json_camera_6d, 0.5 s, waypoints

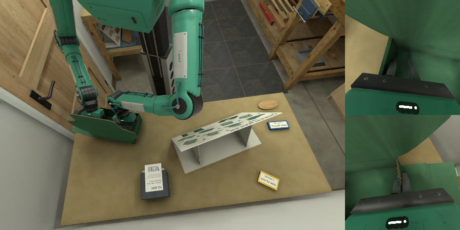R -425 78 957, -3 88 48, -99 -10 12, 2. L -226 101 926, 17 83 53, -96 3 27, 29. Base. Camera 876, -6 -46 -89
{"right": {"position": [-0.425, 0.078, 0.957], "rotation": [-0.154, 0.471, -0.869, -0.988, -0.097, 0.123], "gripper": 0.002}, "left": {"position": [-0.226, 0.101, 0.926], "rotation": [-0.206, 0.554, -0.806, -0.964, 0.027, 0.265], "gripper": 0.029}, "base": [0.000, 0.000, 0.000]}

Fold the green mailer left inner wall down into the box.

{"right": {"position": [-0.429, 0.081, 0.964], "rotation": [-0.161, 0.477, -0.864, -0.986, -0.111, 0.122], "gripper": 0.001}, "left": {"position": [-0.218, 0.103, 0.930], "rotation": [-0.194, 0.383, -0.903, -0.970, 0.063, 0.235], "gripper": 0.032}, "base": [0.000, 0.000, 0.000]}
